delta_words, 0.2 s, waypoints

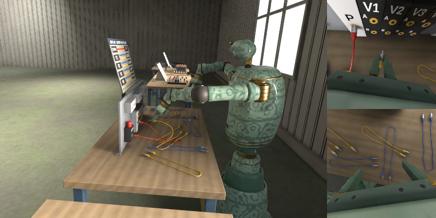R 223 361 1786, -39 91 -12, -32 -1 95, 110. L -48 473 1445, -52 84 16, 29 0 96, 13. Base. Camera 1429, 1 27 96, 100 -4 0

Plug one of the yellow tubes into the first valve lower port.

R right 0 L left 17 down 8 near 8 ccw 8 close 13 B500500500
